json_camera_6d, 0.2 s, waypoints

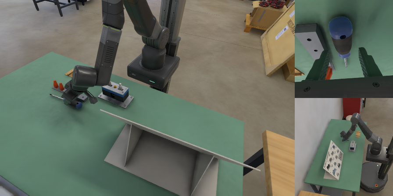R -369 5 756, -57 39 72, -40 64 -66, 50. Base. Camera 612, 7 -70 -71
{"arm": {"position": [-0.369, 0.005, 0.756], "rotation": [0.719, 0.663, 0.209, -0.398, 0.638, -0.659], "gripper": 0.050}, "base": [0.000, 0.000, 0.000]}

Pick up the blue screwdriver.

{"arm": {"position": [-0.370, 0.014, 0.766], "rotation": [0.728, 0.651, 0.215, -0.382, 0.645, -0.661], "gripper": 0.050}, "base": [0.000, -0.001, 0.001]}
